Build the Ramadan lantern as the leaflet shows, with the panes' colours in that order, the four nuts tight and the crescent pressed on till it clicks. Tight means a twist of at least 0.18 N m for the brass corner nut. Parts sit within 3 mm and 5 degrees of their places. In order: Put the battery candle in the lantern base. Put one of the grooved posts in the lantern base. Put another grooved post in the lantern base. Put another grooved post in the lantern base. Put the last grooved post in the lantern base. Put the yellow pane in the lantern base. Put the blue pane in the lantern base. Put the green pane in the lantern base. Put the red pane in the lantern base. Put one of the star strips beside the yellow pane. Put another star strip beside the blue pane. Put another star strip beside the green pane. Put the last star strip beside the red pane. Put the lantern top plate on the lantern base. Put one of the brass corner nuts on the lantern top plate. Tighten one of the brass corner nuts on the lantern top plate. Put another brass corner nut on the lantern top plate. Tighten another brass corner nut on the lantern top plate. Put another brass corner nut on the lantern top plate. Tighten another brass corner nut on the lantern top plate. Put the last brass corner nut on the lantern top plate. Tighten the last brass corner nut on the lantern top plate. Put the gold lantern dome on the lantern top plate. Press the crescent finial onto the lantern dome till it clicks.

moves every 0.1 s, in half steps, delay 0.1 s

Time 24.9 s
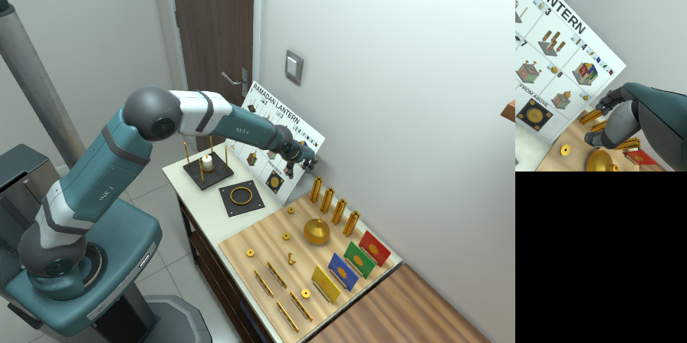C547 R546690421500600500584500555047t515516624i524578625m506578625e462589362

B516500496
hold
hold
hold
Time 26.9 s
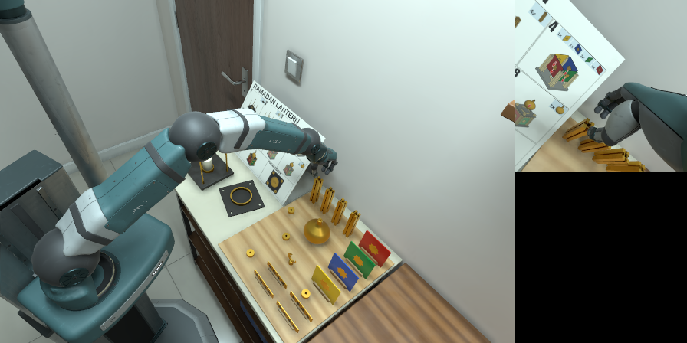C547 R564697428500600500583500556028t515526623i524569625m506568625e477604364

R500502500
R500514500
R500528500
R500536497
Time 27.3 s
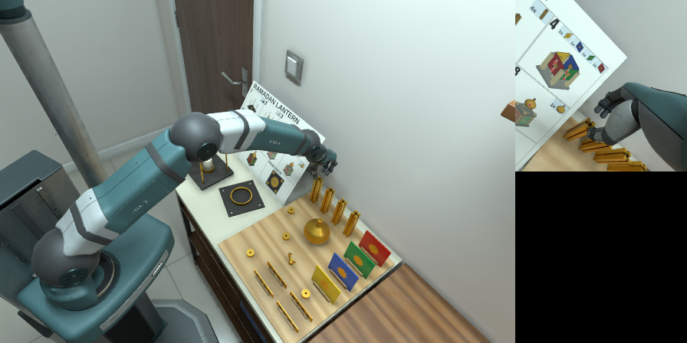C547 R564698428500600500583500556030t515525624i524570625m506570625e477604365

R501536498
R498532499
R500524500
R500512500
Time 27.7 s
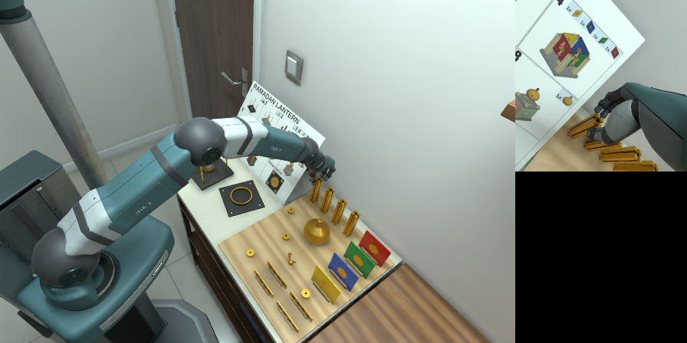C547 R564705428500600500583500556031t515524624i524570625m506570625e479608366

hold
hold
hold
R500500500t500505500i500495500m500495500
hold
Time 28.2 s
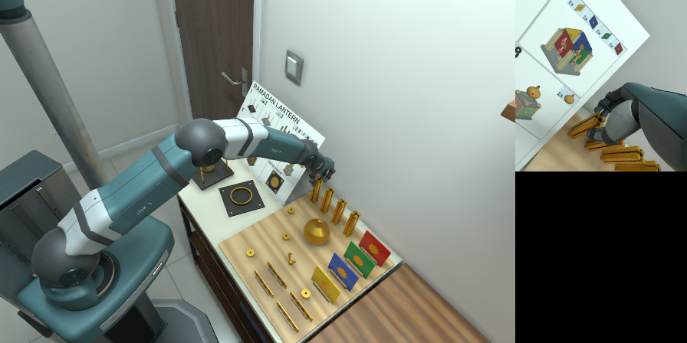C547 R564706428500600500583500556030t515525624i524570625m506570625e479609366

Rt500505500i500495500m500495500
Rt500504500i500495500m500495500
Rt500504500i500495500m500495500
Rt500500499i500499500m500499500
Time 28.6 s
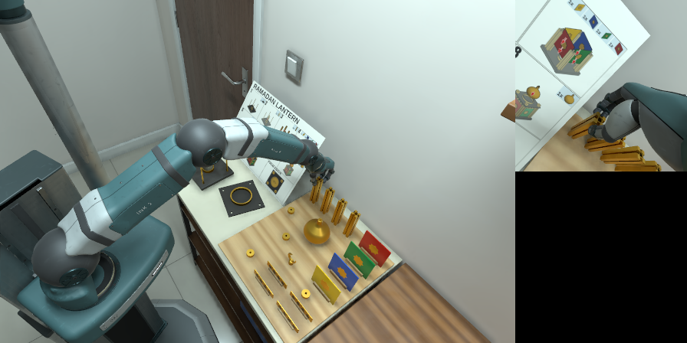C547 R564706428500600500583500556020t515529625i524564626m506564626e479609366

Rt500507498i499498499m500498498
Rt501513496i499496498m500495497
Rt501516495i499493498m500493497
hold
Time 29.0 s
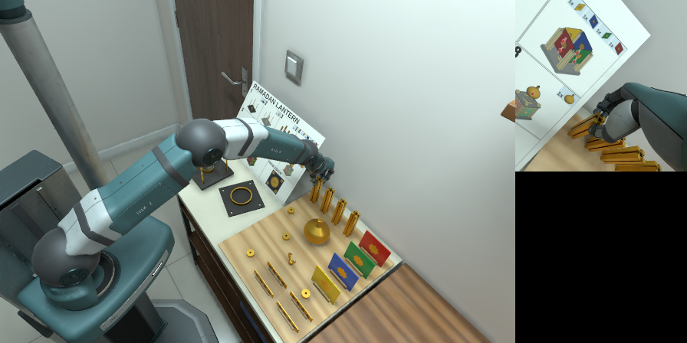C547 R564707428500600500583500556018t515531624i523563625m506563625e479609366

R500490500
R500474500t501514496i499492498
R498456499
R498444499
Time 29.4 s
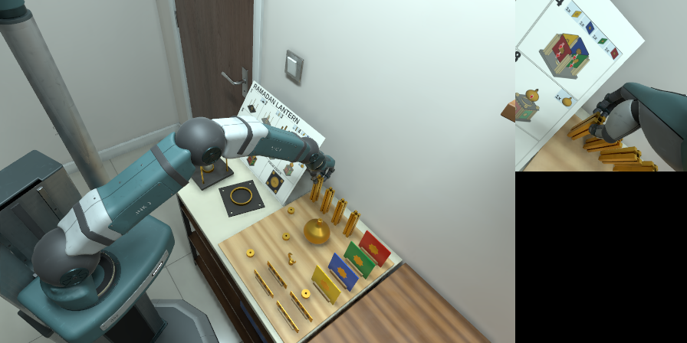C547 R564704428500600500583500556017t515531624i524563625m506563625e479608366

R498428499
R500408500
R493392499500498500500
R482386500
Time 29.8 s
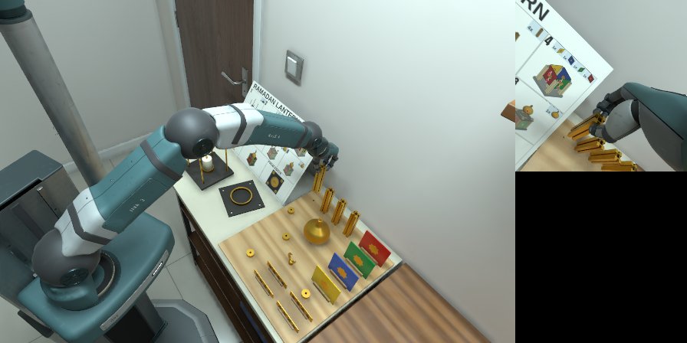C547 R564688428500600500583500556017t515531624i524563626m506563625e476601363

R459394502500496500500
R436410503500494500500
R417424505499492502500
R408438502499490502500
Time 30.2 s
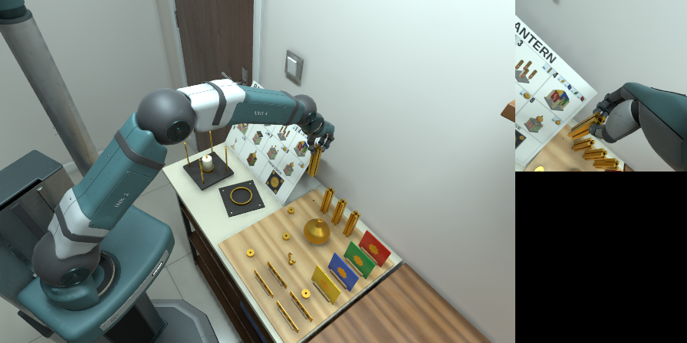C547 R555668428501600501581499559017t515531624i524563626m506563625e467588359

R420464504499490502500
R445500503
R473518503
R490514502
